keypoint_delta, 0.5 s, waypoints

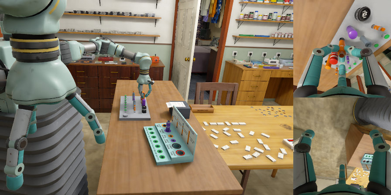R -154 211 289, 0 100 0, 17 0 99, 142, tips 0 -82 147, 71 41 147, -71 41 147. L 0 496 1263, 0 100 0, -38 1 -93, 16, tips 0 15 146, 14 -8 146, -14 -8 146. Base. Camera 592, 2 37 93, 100 -4 0

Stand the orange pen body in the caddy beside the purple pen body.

R500500499499500501499500501 L510400470503500514497500486t500489495i486508492m515508492 B500500500
